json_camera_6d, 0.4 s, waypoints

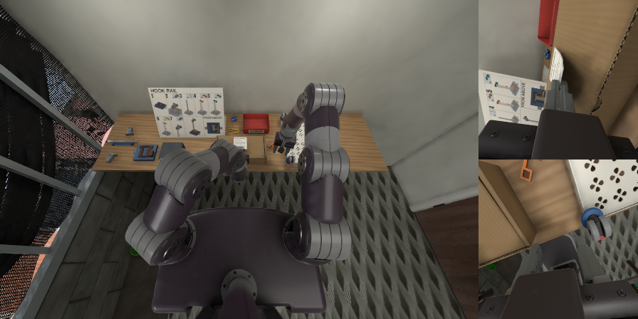R 217 -44 909, -1 50 87, 97 20 -11, 50. L 6 -57 950, 2 -57 82, -1 82 57, 0. Base. Head 0 60. Camera 906, 0 -50 -87
{"right": {"position": [0.217, -0.044, 0.909], "rotation": [0.232, -0.844, 0.483, 0.973, 0.205, -0.110], "gripper": 0.050}, "left": {"position": [0.006, -0.057, 0.950], "rotation": [1.000, 0.018, -0.006, -0.011, 0.819, 0.574], "gripper": 0.000}, "base": [0.000, 0.000, 0.000], "head": [0.001, 1.048]}

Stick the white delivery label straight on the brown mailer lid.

{"right": {"position": [0.217, -0.044, 0.909], "rotation": [0.232, -0.843, 0.484, 0.973, 0.204, -0.111], "gripper": 0.051}, "left": {"position": [0.006, -0.049, 0.961], "rotation": [1.000, 0.018, -0.006, -0.011, 0.819, 0.573], "gripper": 0.015}, "base": [0.000, 0.000, 0.000], "head": [0.001, 1.048]}
